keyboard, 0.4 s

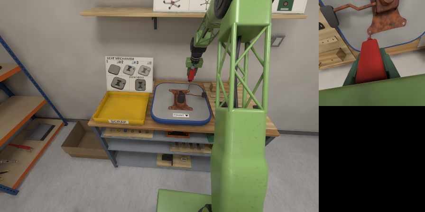R 245 521 894, 1 98 20, -100 0 6, 41. Base. Camera 1534, 0 69 72, 100 0 0

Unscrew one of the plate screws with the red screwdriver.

> r1 w1 x9
